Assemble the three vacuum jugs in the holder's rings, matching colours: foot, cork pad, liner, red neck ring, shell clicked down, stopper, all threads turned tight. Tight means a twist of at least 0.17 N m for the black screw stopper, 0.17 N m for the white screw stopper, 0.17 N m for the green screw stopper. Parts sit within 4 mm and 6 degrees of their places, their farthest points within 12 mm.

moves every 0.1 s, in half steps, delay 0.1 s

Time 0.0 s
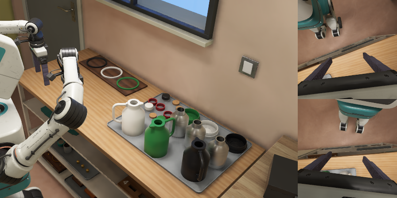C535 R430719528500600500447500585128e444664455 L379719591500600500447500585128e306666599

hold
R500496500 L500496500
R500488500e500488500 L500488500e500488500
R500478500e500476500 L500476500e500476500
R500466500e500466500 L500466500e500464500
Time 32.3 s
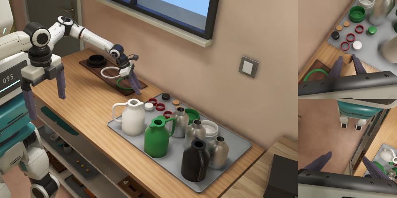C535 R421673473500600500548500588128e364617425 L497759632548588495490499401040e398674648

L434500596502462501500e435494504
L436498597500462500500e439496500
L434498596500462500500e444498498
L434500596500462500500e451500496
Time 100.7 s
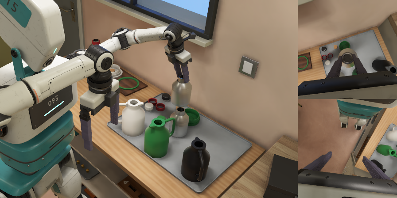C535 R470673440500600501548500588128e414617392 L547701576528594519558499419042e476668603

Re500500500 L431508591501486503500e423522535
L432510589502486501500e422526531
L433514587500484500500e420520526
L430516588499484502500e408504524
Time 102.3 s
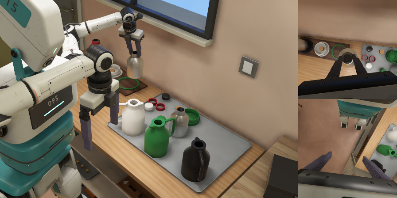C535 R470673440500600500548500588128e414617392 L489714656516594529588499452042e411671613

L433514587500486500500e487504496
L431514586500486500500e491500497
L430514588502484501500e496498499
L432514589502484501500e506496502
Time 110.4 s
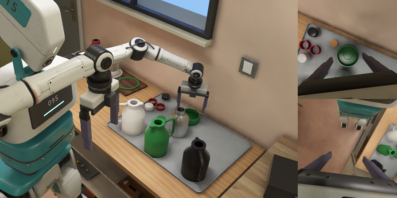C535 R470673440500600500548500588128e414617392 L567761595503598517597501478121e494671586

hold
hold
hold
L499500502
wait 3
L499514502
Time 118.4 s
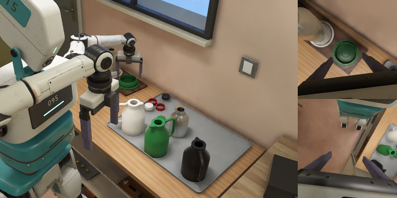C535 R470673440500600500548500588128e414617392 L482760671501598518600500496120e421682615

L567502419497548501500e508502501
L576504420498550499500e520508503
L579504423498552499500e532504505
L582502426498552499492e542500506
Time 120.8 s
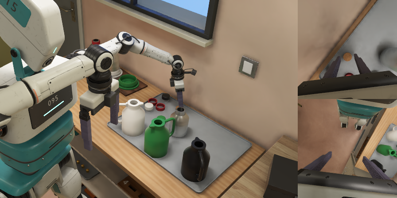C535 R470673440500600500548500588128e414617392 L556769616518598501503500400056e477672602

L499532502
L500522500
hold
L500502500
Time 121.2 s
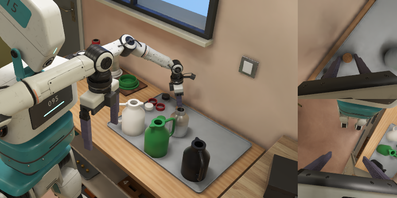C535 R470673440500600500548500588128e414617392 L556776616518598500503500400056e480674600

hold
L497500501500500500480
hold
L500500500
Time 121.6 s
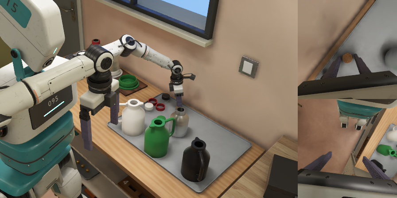C535 R470673440500600500548500588128e414617392 L556776616518598500503500400056e480674600

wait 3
L500500500500500500495
hold
hold
L500488500500500500504
L500472500
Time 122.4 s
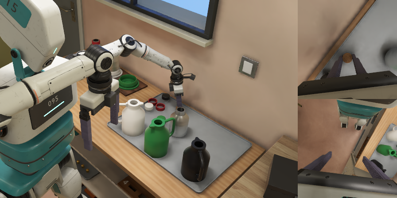C535 R470673440500600500548500588128e414617392 L556776616518598500503500400040e480674600

L494456504
L484448511
L463450528
L444458542
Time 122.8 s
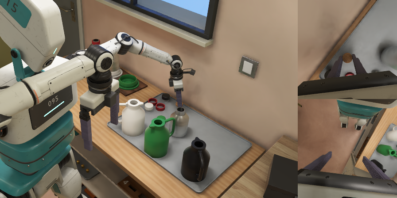C535 R470673440500600500548500588128e414617392 L555767618518598500503500400040e474673604

L435472548
L433482547
L428490552
L419494559
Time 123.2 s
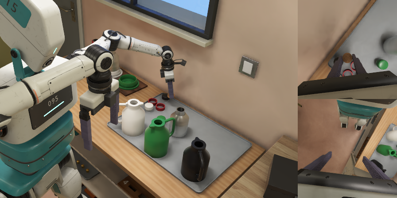C535 R470673440500600500548500588128e414617392 L542760628518598500503500400040e459674612

L415496564
L415496564e431508511
L413498564e434510507
L414498562e441506505
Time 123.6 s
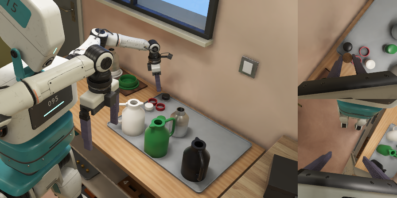C535 R470673440500600500548500588128e414617392 L524759642518598500503500400040e444675615

Re500496500 L415496564e447502501
L415496564e454500499
L415496564e460504499
L413496564
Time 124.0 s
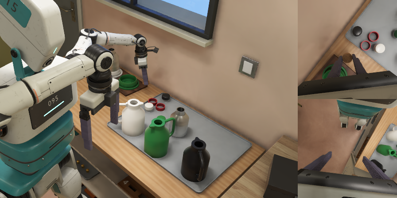C535 R470673440500600500548500588128e414617392 L508758654518598500503500400040e432675616

L416494562
L419494559
L435500550
L454508537
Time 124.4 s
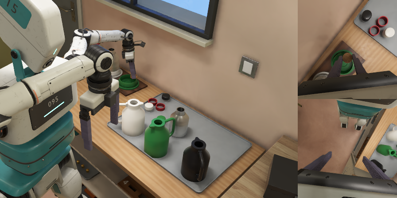C535 R470673440500600500548500588128e414618392 L488757670518598500503499400040e425676616

L477518520
L491522508501500503500
L499516502
hold
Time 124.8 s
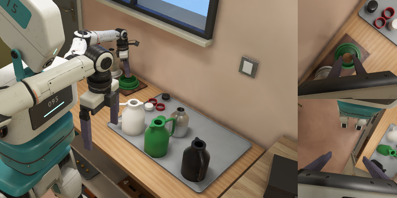C535 R470673440500600500548500588128e414618392 L481760675518598500503499400040e425678616

hold
hold
L498502499
L498506499
L498516499
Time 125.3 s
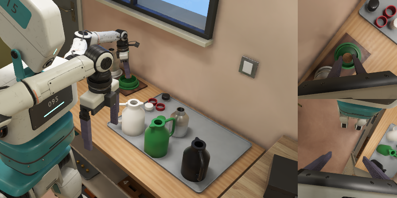C535 R470673440500600500548500588128e414618392 L481761675517598501503500400040e426679616

L500528500
L500538500
L500540500
L500532500
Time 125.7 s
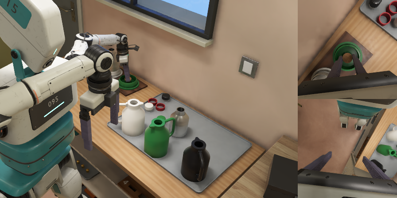C535 R470673440500600500548500588128e414618392 L481768675517598500503500400040e427681616

L502522501
hold
L500502500
hold
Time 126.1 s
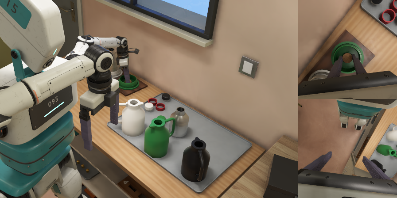C535 R470673440500600500548500588128e414618392 L481772675518598501503500400040e428684615

hold
L500500500500500500515
hold
hold
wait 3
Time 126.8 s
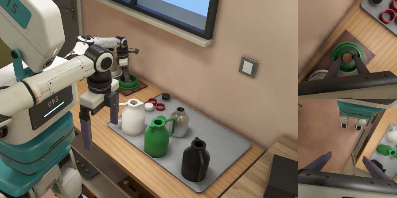C535 R470673440500600500548500588128e414618392 L481772675518598501503500400055e428684615

L500494500e497504497
L500480500
L503462499
L503446497
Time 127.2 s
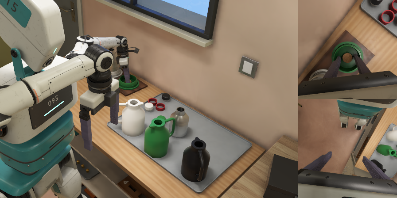C535 R470673440500600500548500588128e414617392 L481770675518598501503500400055e428684615

L520446486501496498500
L544464469501490498500
L568476453501488498525
L582480443499486497500e510484501
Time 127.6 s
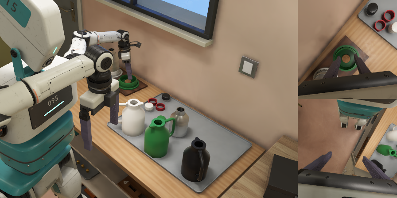C535 R470673440500600500548500588128e414617392 L486760671518598502507500400055e424677616

L585478436499482497500e520488504
L586478432499482497500e524486504
Re500500500 L584478431501482498500e528482503
L581478428501482498500e531482502
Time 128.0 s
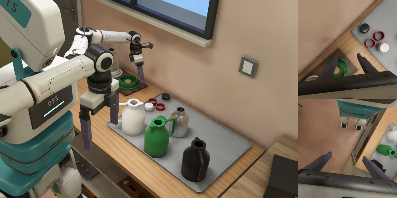C535 R470673440500600500548500588128e414617392 L504755658519598504519500402080e428674616

L580478426499482496500e534486501
L576480424499482496500e537492502
L575476422501480496500e542492500
L571476421501480498500e548494495
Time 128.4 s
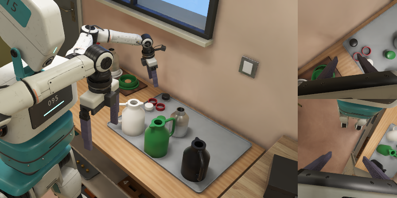C535 R470673440500600500548500588128e414617392 L521750641521598507532500405080e436671616

L570476418501480498500e553494494
L566478417501482498500e553500493
L563476414501482498500
L559476412501480498500
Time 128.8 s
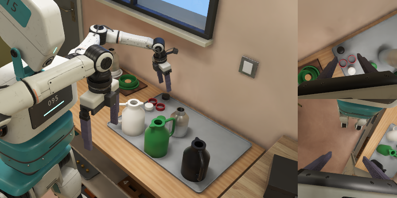C535 R470673440500600500548500588128e414617392 L535745623521597511545501411080e447670615

L556476409501480496500
L554476408501480496500
L551476405501480498500
L545476403501480498500
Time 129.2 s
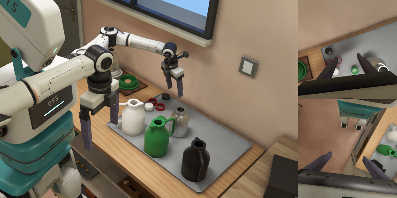C535 R470673440500600500548500588128e414617392 L547740603521597515558500419080e461670611

L541476402501480498500
L540476401501480496500
L538478401501482496500
L531482403503482499500
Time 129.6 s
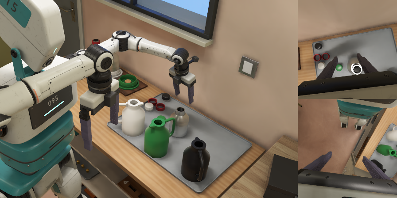C535 R470673440500600500548500588128e414617392 L555735584519596518568500427080e476671603

L525484401503482499500e567496445
L520484397501482498500e565494440
L517486394501482498500e562496434
L515488393503480499500e559498425
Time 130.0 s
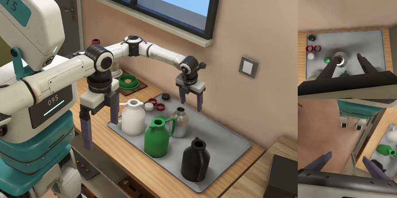C535 R470673440500600500548500588128e414616392 L562731559518596523579500439080e491670590

L515486393503480499500e553494419
L511484392501482498500e550492414
L505482392501482498500e541492415
L500482392503482499500
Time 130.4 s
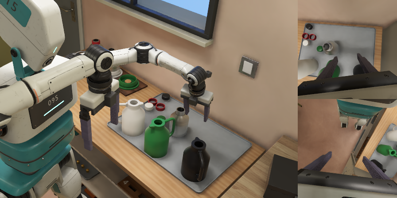C535 R470673440500600500548500588128e414617392 L564728539515595527586500449080e503669572

L498482392503484499500
L498484394503484499500
L498488406501486498500
L498494425501488498500
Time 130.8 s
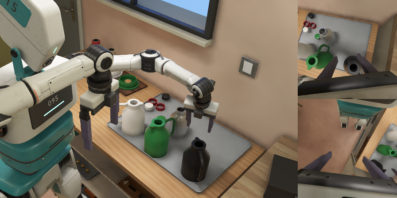C535 R470673440500600500548500588128e414617392 L563724512512595530593501463080e509667550

L500506451501492498500
L499520477
L500522494
L500512500
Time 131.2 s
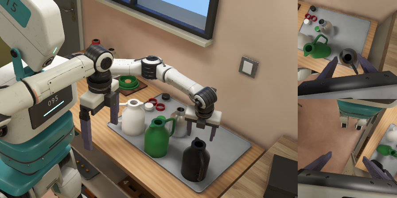C535 R470673440500600500548500588128e414617392 L563724501510594532595500469080e510668539

hold
hold
hold
L501514503
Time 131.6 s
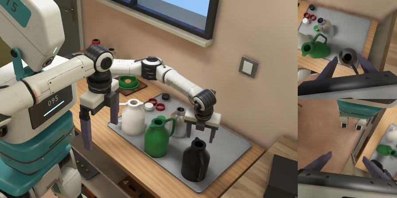C535 R470673440500600500548500588128e414617392 L562727501511594532595500469080e510668539

L503530503
L501546503
L499552502
L499542502
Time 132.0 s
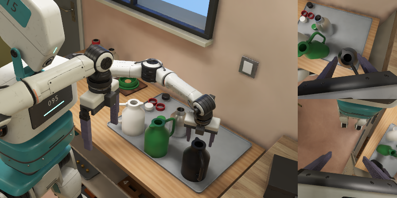C535 R470673440500600500548500588128e414617392 L563734501511594532595500469080e510671539

L500530500
hold
L501506498
hold
